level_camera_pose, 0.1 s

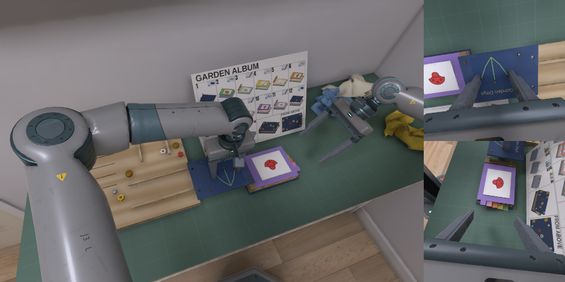R 353 638 428, -54 82 -18, -32 0 95, 104. L 52 648 338, -1 100 -1, -95 -1 -31, 72. Base. Camera 1522, 1 82 57, 100 -1 0
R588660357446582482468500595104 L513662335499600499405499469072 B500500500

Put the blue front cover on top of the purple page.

R588660357445582482469500595104 L533662340500600499405499469055
